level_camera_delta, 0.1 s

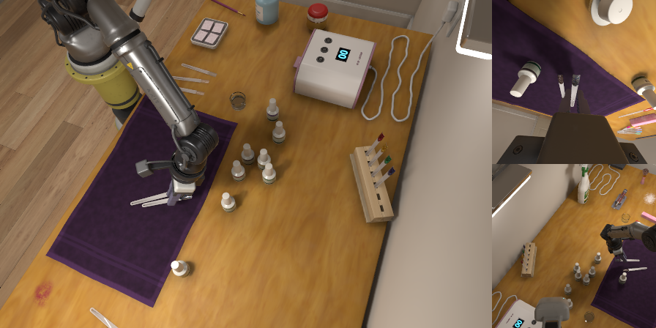R -224 714 273, -44 90 -7, 15 -1 -99, 10. Camera 775, -7 89 44, 100 7 0

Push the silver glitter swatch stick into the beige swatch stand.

R533462502503503483496
